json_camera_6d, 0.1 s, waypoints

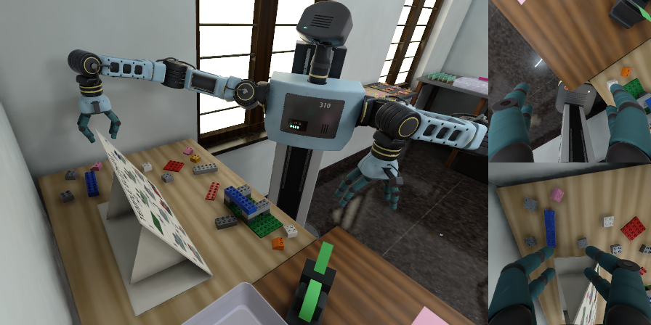R -457 -90 885, -6 85 53, 85 -23 47, 44, tips 19 -30 131, 19 30 131, -19 30 131, -19 -31 131. L 315 95 714, -8 84 53, -100 -6 -5, 112, tips 19 66 131, 19 -66 131, -19 -66 131, -19 66 131. Base. Camera 624, 8 -84 -53
{"right": {"position": [-0.457, -0.090, 0.885], "rotation": [-0.523, -0.479, 0.704, 0.850, -0.231, 0.474], "gripper": 0.044, "thumb": [0.019, -0.030, 0.131], "index": [0.019, 0.030, 0.131], "middle": [-0.019, 0.030, 0.131], "ring": [-0.019, -0.031, 0.131]}, "left": {"position": [0.315, 0.095, 0.714], "rotation": [0.006, 0.535, -0.845, -0.997, -0.062, -0.046], "gripper": 0.112, "thumb": [0.019, 0.066, 0.131], "index": [0.019, -0.066, 0.131], "middle": [-0.019, -0.066, 0.131], "ring": [-0.019, 0.066, 0.131]}, "base": [0.000, 0.000, 0.000]}

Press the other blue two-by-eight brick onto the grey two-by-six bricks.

{"right": {"position": [-0.504, -0.028, 0.908], "rotation": [-0.556, -0.478, 0.680, 0.828, -0.242, 0.507], "gripper": 0.045, "thumb": [0.019, -0.030, 0.131], "index": [0.019, 0.030, 0.131], "middle": [-0.019, 0.032, 0.131], "ring": [-0.019, -0.030, 0.131]}, "left": {"position": [0.315, 0.095, 0.714], "rotation": [0.005, 0.536, -0.844, -0.997, -0.062, -0.046], "gripper": 0.112, "thumb": [0.019, 0.066, 0.131], "index": [0.019, -0.066, 0.131], "middle": [-0.019, -0.066, 0.131], "ring": [-0.019, 0.066, 0.131]}, "base": [0.000, 0.000, 0.000]}
